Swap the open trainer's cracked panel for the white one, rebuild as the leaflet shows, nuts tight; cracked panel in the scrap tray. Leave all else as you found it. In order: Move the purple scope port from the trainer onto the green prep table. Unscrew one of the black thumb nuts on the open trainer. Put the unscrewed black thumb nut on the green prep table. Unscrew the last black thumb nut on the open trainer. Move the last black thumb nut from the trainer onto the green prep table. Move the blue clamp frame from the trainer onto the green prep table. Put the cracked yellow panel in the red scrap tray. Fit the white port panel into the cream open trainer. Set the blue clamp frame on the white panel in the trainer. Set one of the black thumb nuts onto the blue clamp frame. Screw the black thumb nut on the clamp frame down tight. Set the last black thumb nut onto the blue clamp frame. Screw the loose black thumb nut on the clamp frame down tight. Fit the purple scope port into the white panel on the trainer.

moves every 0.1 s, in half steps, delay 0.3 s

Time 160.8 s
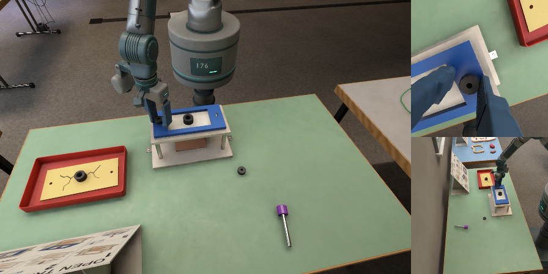C550 R458636383500600500414499551039e479498440

R516498510499616498500
R516498509500622497500
R518498505499622497500
R518498503499620498500
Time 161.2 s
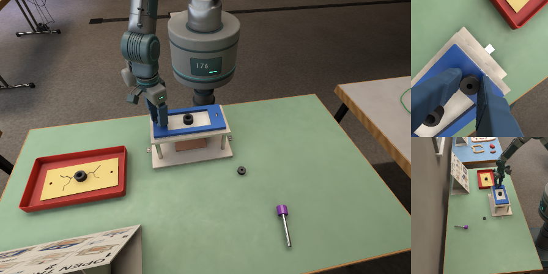C550 R460636384499600500453499588028e480497441

R518498499498618498500
R518498495498618498500
R514498493497620499500
R514496492499620498500
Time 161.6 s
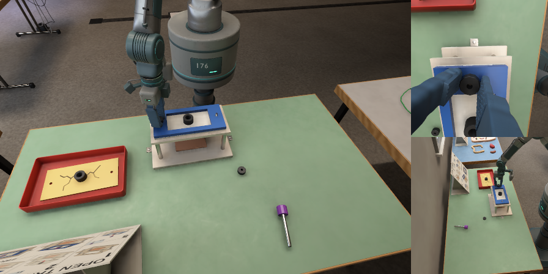C550 R463636384499600501535500594028e481497441

R510496490499620499500
R508498488498620499500
R505498487498620499500
R500498488498618500500
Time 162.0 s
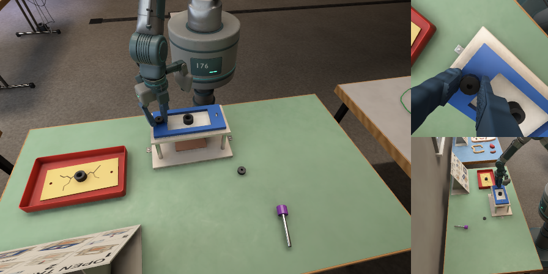C550 R465636382499600501593500537028e482497440

R498498488498618500500
R495498489498620500500
R491498491498620501500
R489498493498620501500
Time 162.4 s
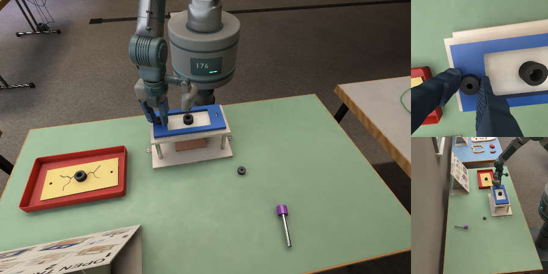C550 R465636379500600501590501456028e482499438

R490498497499620502500
R487498500499620502500
R487498502499620502500
R487498507500618502500
